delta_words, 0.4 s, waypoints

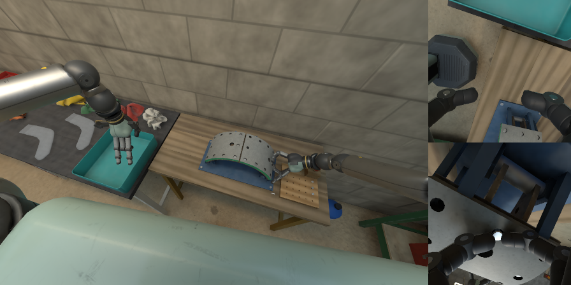R 301 736 360, -78 58 24, 8 46 -88, 5, tips 0 -14 128, 23 88 141, 0 9 130, -23 92 138. L -341 554 374, 1 100 0, 7 0 100, 45, tips 0 33 129, 23 -103 129, 0 -31 131, -23 -102 130. Base. Head 10 56. Camera 1649, 0 83 56, 100 0 0

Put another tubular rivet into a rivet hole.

R left 1 down 1 open 3t500498500i500500500m500502500r500498502 L right 0 close 1t500500500i500500500m500499501r500500500 B500500500
